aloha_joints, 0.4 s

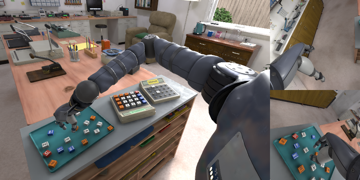R joints 94 51 -111 110 48 -61 81, 566 -222 74, 0 0 -100, 99 -10 0, 14, tips 15 26 125, 15 67 125, 6 44 74, -10 40 66, -22 39 60. L joints 88 51 -61 120 68 -99 61, 503 197 294, 0 0 -100, -100 0 0, 96, tips 15 12 123, 21 -106 124, 4 -106 125, -13 -107 122, -28 -104 102. Torso joints 616. Base. Camera 255 123 534, 13 -83 -55, -98 -19 6
[1.536, 0.897, -1.066, 2.095, 1.190, -1.721, 1.063, 1.00, 0.015, 0.012, 0.123, 0.021, -0.106, 0.124, 0.004, -0.106, 0.125, -0.013, -0.107, 0.122, -0.028, -0.104, 0.102, 1.637, 0.890, -1.932, 1.919, 0.833, -1.068, 1.409, 0.14, 0.015, 0.026, 0.125, 0.015, 0.067, 0.125, 0.006, 0.044, 0.074, -0.010, 0.040, 0.066, -0.022, 0.039, 0.060, 0.616, 0.000, 0.000, 0.000]

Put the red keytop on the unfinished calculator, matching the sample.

[1.533, 0.898, -1.067, 2.098, 1.188, -1.719, 1.065, 1.00, 0.015, 0.012, 0.123, 0.021, -0.106, 0.124, 0.004, -0.106, 0.125, -0.013, -0.107, 0.122, -0.028, -0.104, 0.102, 1.576, 0.601, -1.884, 1.700, 0.853, -1.179, 1.560, 0.15, 0.015, 0.026, 0.125, 0.015, 0.067, 0.125, 0.006, 0.044, 0.074, -0.010, 0.040, 0.066, -0.021, 0.039, 0.060, 0.617, 0.000, 0.000, 0.000]
